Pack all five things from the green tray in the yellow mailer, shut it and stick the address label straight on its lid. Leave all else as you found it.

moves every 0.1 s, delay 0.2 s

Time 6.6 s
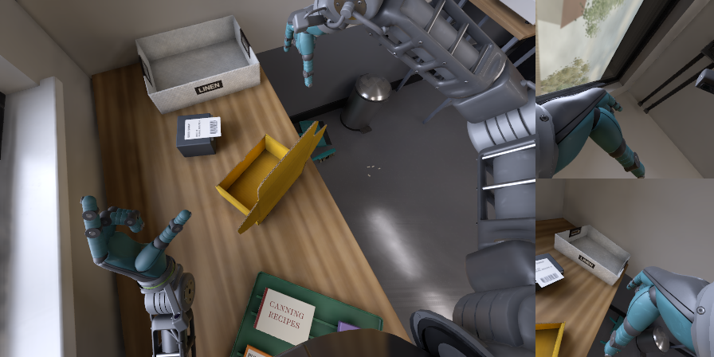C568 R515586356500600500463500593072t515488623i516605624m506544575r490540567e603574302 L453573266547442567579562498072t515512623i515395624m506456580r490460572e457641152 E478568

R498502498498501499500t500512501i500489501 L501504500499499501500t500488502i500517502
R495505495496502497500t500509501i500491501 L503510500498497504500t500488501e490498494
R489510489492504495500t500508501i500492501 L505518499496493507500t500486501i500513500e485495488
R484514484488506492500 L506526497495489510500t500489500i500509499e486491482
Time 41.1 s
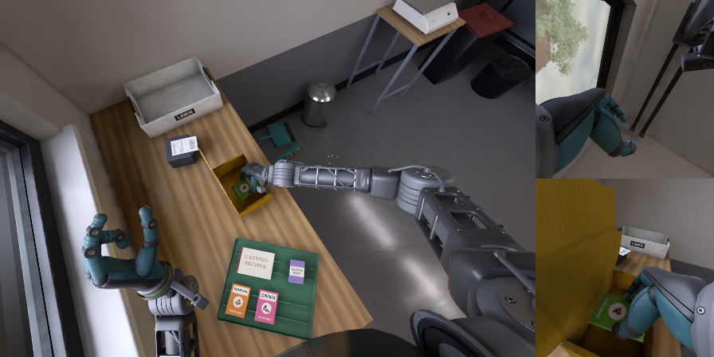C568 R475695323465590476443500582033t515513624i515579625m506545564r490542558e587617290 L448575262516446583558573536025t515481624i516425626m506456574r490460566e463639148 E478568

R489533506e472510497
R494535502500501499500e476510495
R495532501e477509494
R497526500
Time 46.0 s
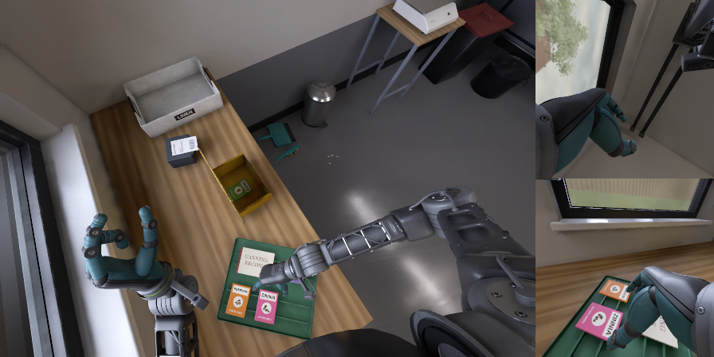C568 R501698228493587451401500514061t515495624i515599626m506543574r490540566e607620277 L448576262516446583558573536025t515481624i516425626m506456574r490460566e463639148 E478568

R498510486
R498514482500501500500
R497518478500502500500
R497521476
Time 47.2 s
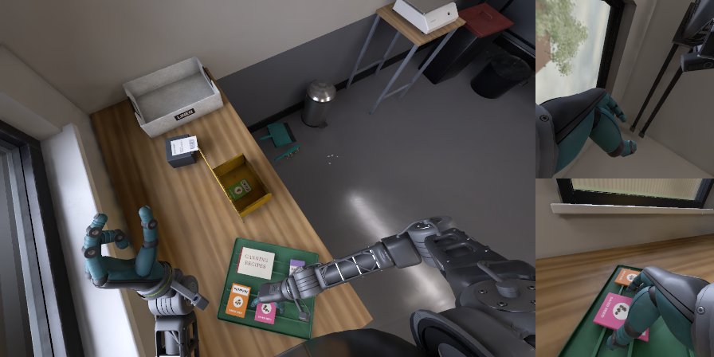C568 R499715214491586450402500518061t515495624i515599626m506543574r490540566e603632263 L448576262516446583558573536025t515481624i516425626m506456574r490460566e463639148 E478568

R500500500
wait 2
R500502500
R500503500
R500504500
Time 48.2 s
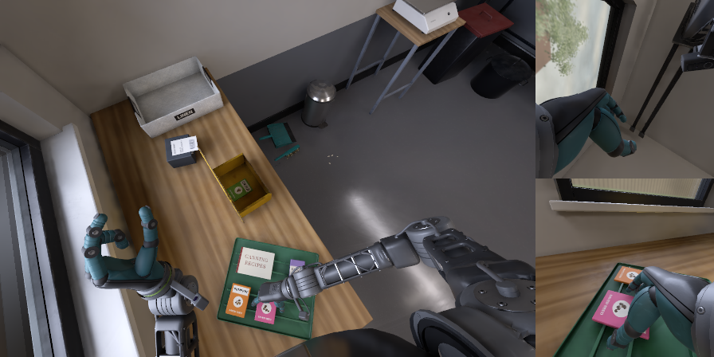C568 R499717214491586450402500518061t515495624i515599626m506543574r490540566e602633262 L448576262516446583558573536025t515481624i516425626m506456574r490460566e463639148 E478568

R500504500
R500504500
R500504500
R500504500
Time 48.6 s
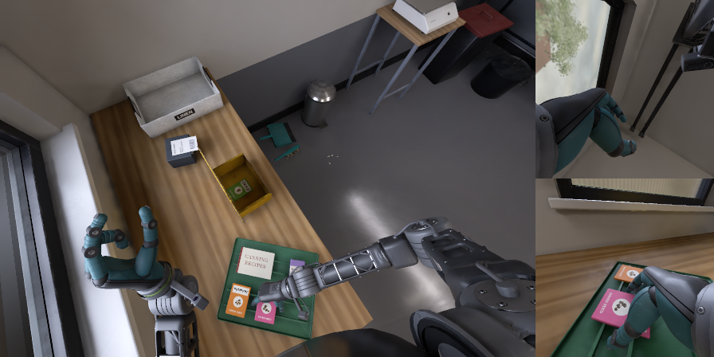C568 R499719214491586450402500518061t515495624i515599626m506543574r490540566e601634262 L448576262516446583558573536025t515481624i516425626m506456574r490460566e463639148 E478568

R500500500t500501500
Ri500499500
hold
hold
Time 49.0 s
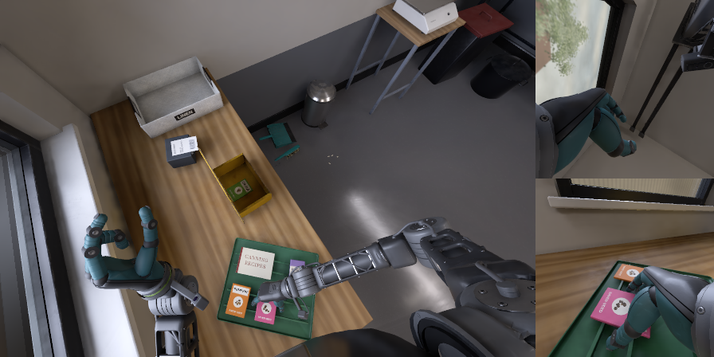C568 R499719214491586450402500518061t515495624i515599626m506543574r490540566e601634262 L448576262516446583558573536025t515481624i516425626m506456574r490460566e463639148 E478568

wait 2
R501498500501500500500
R501497500t500506500i500496500
R500497500
Rt500505500i500496500
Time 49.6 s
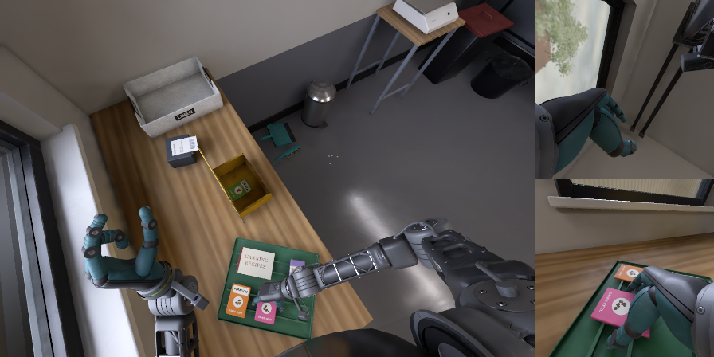C568 R499719214491587451402500518058t515497624i515597626m506543574r490540566e602634262 L448576262516446583558573536025t515481624i516425626m506456574r490460566e463639148 E478568

Rt500505500i500496500
Rt500505500i500496500
Rt500505500i500496500
Rt500505500i500496500
Rt500505500i500496500
Rt500501500i500499500
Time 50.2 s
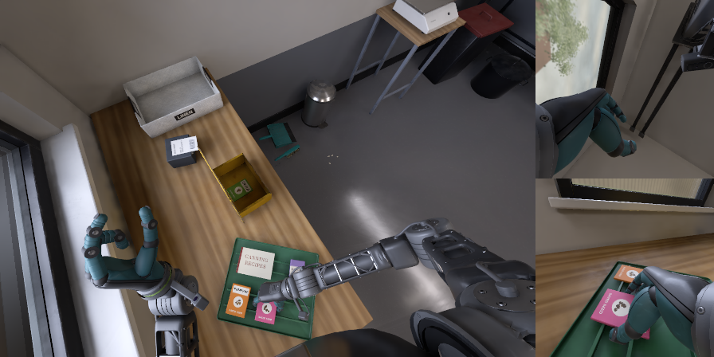C568 R499718214491587451402500518044t515507624i515589626m506543574r490540566e602633262 L448576262516446583558573536025t515481624i516425626m506456574r490460566e463639148 E478568

Rt500505500i500496500m500500499r500500499
Rt500507500i500494500m500500497r500500497
R500497499t500508500i500493500
R500493499t500508500i500492500m500500497r500500497
R500485500i501492500m500500497r500500497
R500477500m500500497
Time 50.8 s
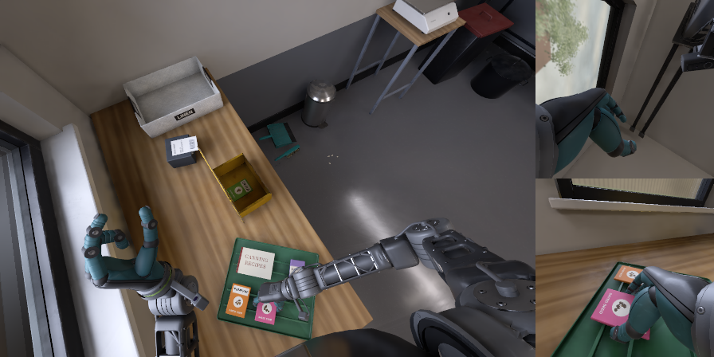C568 R499717214491587451402500518043t515507624i515588625m506543571r490540563e603633262 L448576262516446583558573536025t515481624i516425626m506456574r490460566e463639148 E478568

R500470500m500500497r500501497
R500469500
R500474500t501508500i500493500m500500497r500501498
R500482500
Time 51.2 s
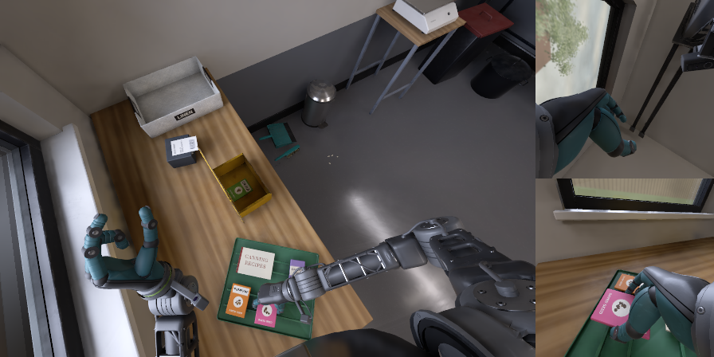C568 R499707214491587451402500518043t515507624i515588625m506543568r490541559e606631262 L448576262516446583558573536025t515481624i516425626m506456574r490460566e463639148 E478568

R500491499m500501498r500501499
hold
R500500500
hold
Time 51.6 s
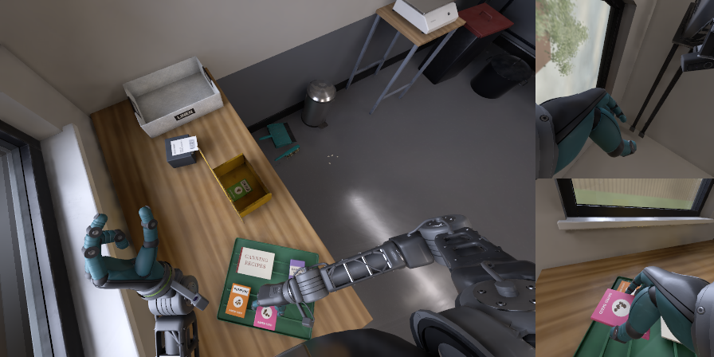C568 R499701214491587451402500518044t515507624i515588625m506544565r490542558e608629263 L448576262516446583558573536025t515481624i516425626m506456574r490460566e463639148 E478568

R500500501
R501498505500501500500
R501495512500503499500
R502491521501504499500
R503487530501506500500
R506485540501508500500
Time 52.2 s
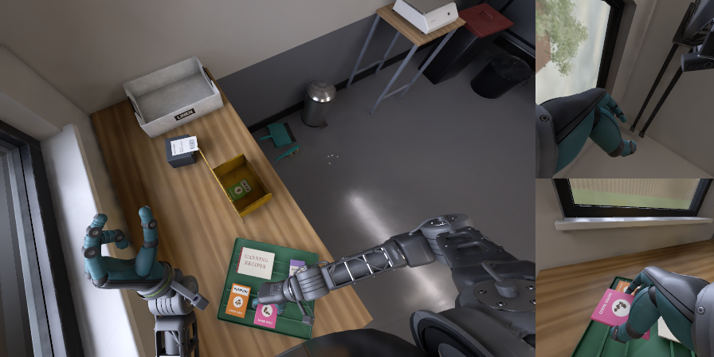C568 R499699217490587451402501521044t515507624i515588625m506544565r490542558e610627264 L448576262516446583558573536025t515481624i516425626m506456574r490460566e463639148 E478568

R507483546501509500500
R508484549501510499500
R510487550501510499500
R510490551501510500500e513477512
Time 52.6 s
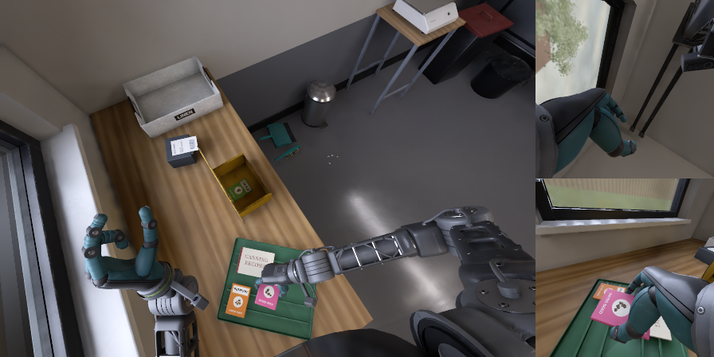C568 R502693234485588454405500532044t515507624i515588625m506544565r490542558e617619269 L448576262516446583558573536025t515481624i516425626m506456574r490460566e463639148 E478568

R510492552501511500500e511479511
R508493552501511499500
R506495551501511499500
R502497552502512499500
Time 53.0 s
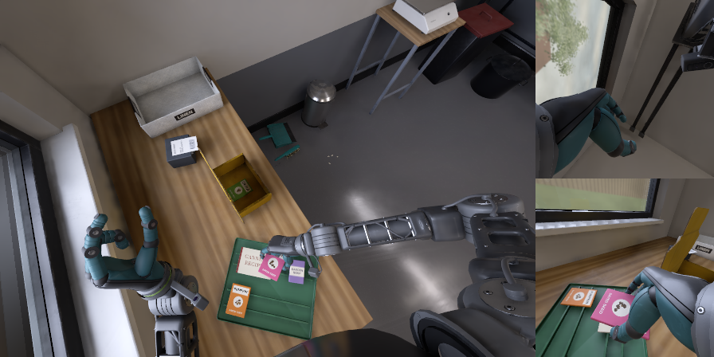C568 R505689256479588458411501546044t515507624i515588625m506544565r490542558e622611273 L448576262516447583558573536025t515481624i516425626m506456574r490460566e463640148 E478568

R499499552501512499500
R494500552501511499500
R489500551502510500500
R484502548502510500500
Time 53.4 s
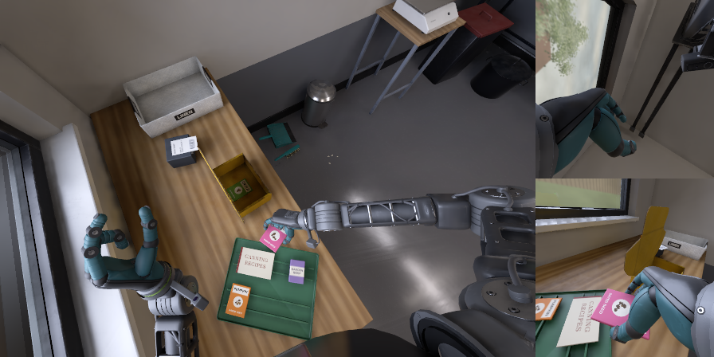C568 R506687279474589463420501560044t515507624i515588625m506544565r490542558e621608276 L448575262516446583558573536025t515481624i516425626m506456574r490460566e463639148 E478568

R481504547501510499500e478510512
R476504546501510499500e473512513
R472505545501509499500
R469506541501508500500
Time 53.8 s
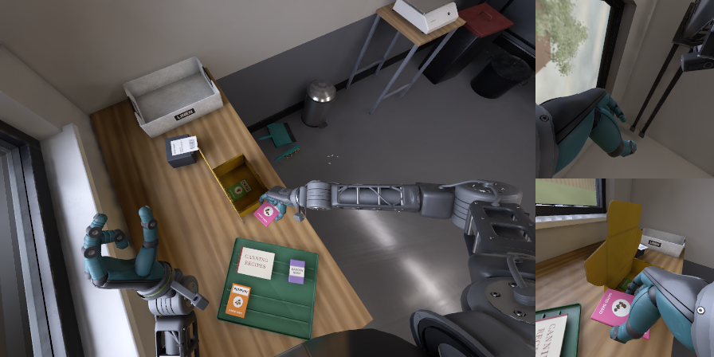C568 R498689299469590469430501571044t515507624i515588625m506544565r490542558e612613281 L448575262516446583558573536025t515481624i516425626m506456574r490460566e463639148 E478568

R466506538502508500500
R465507535502507499500
R466511531501506499500
R471516525501505500500
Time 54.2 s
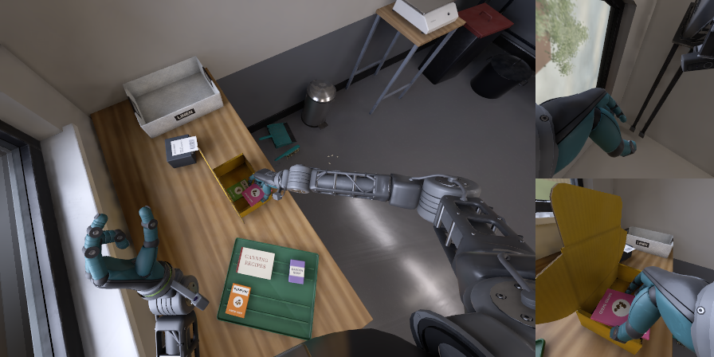C568 R484691317466590474439500579044t515507624i515588625m506544565r490542558e596619285 L448576262516446583558573536025t515481624i516425626m506456574r490460566e463639148 E478568

R477522517501504500500
R483529510
R489534506e473508498
R493535503e477507497
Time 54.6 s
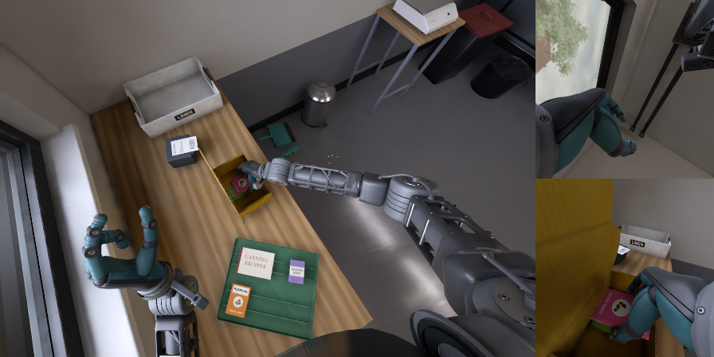C568 R473699326465591476444500583044t515507624i515588625m506544565r490542558e581624286 L448576262516446583558573536025t515481624i516425626m506456574r490460566e463639148 E478568

R495531501e479506496
R497526500
R499519500
R500513501
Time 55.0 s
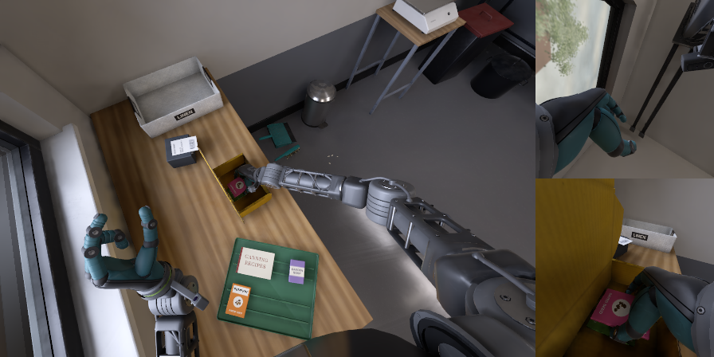C568 R469713327465591477444500583044t515507624i515588625m506544565r490542558e572626284 L448575262516446583558573536025t515481624i516425626m506456574r490460566e463639148 E478568

R500508500t500506500i500495500
Rt500502500i500498500
Rt500499500i500501500
Rt500497500i500503500
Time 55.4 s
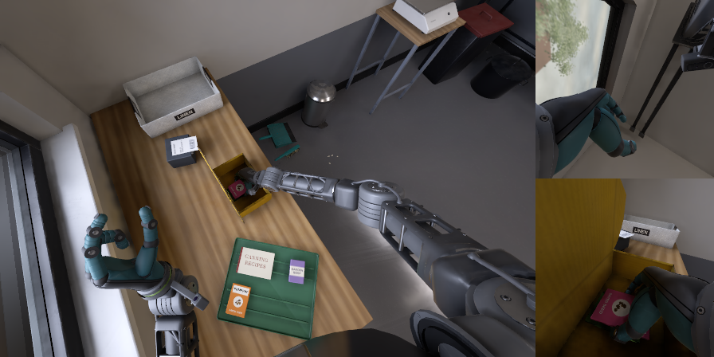C568 R469718327465591477444500583044t515507624i515588625m506544565r490542558e569627284 L448576262516446583558573536025t515481624i516425626m506456574r490460566e463639148 E478568

Rt500495500i500505500
Rt500493500i500506500m500499504r500499504
Ri500503500m500500506r500499505
Rt500497500m500499507r500499506
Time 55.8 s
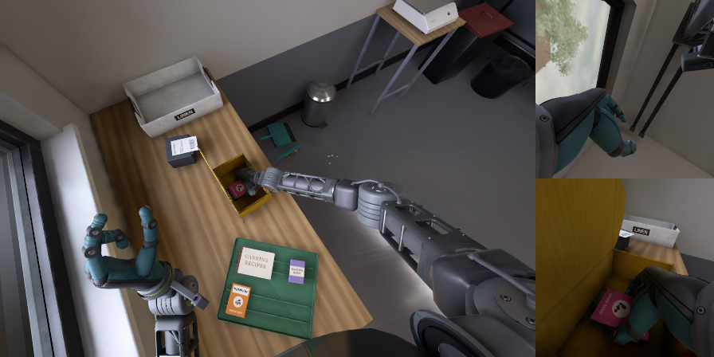C568 R469718327465591477444500583048t515505624i515591625m506544565r490542558e569627284 L448576262516446583558573536025t515481624i516425626m506456574r490460566e463639148 E478568

Rm500500505r500499504
R500496500m500500503r500499503
R500491500m500500502
R502482500r500500501
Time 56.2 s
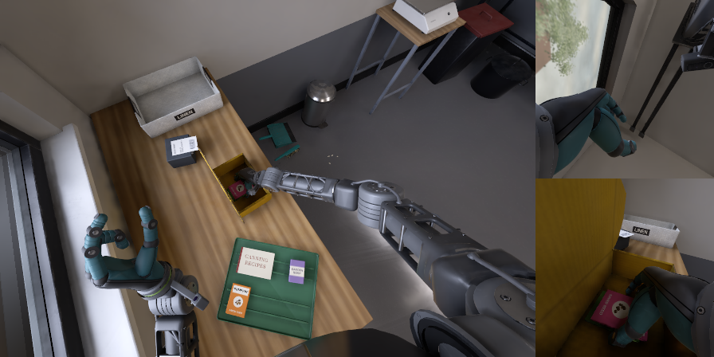C568 R469718327465591477444500583054t515499624i515594625m506543573r490540564e570627284 L448576262516446583558573536025t515481624i516425626m506456574r490460566e463639148 E478568

R504473499
R508465497
R511461494500499500500
R517464487499497500500
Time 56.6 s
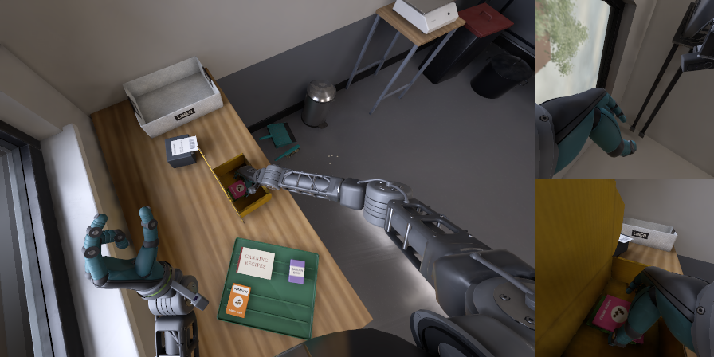C568 R470709327465591477444500583054t515499624i515594625m506543574r490540566e578626285 L448576262516446583558573536025t515481624i516425626m506456574r490460566e463639148 E478568

R522471479499495501500e538485504
R528480470499493501500
R532486463498491501500
R534492458498489501500
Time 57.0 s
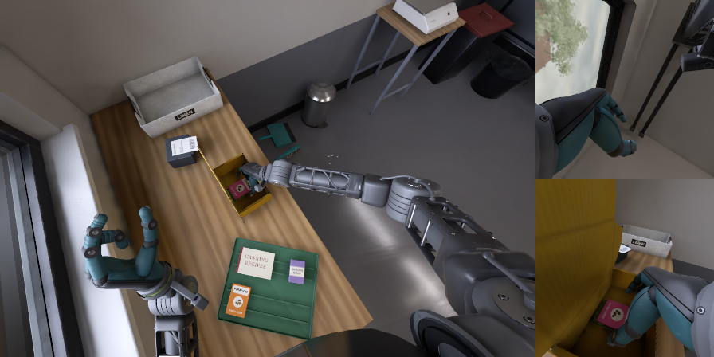C568 R479695320466591475440499580054t515499624i515594625m506543574r490540566e594620285 L448576262516447583558573536025t515481624i516425626m506456574r490460566e463640148 E478568

R534494458499488501500t500496500i500504500
R532498456498488501500
R528501455498487501500
R522507454498486501500
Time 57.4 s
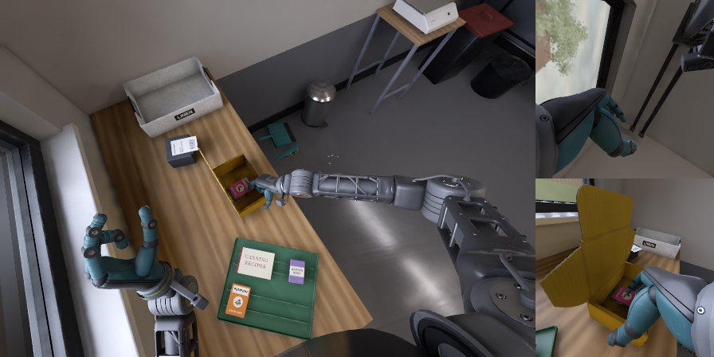C568 R493691303469590469428500570058t515497624i515597625m506543574r490540566e610613282 L448575262516446583558573536025t515481624i516425626m506456574r490460566e463639148 E478568

R515512453498485501500e507489503
R503515453498485501500e496498505
R493517454498486501500
R482517453498487500500
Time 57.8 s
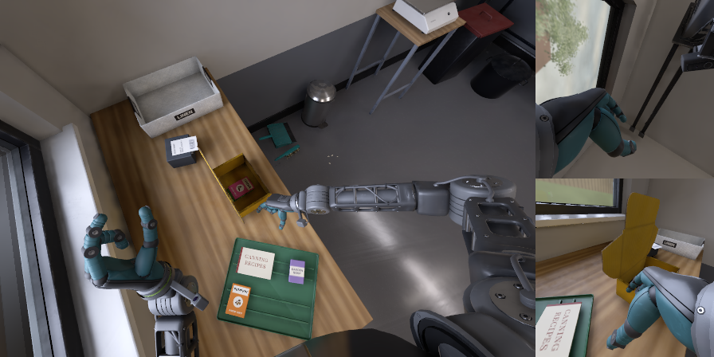C568 R502694283475589461416500554060t515495624i515598625m506543574r490540566e614610282 L448575262516446583558573536025t515481624i516425626m506456574r490460566e463639148 E478568

R475514455499489500500
R470509455499491501500
R470505454499492501500
R471499454499493500500
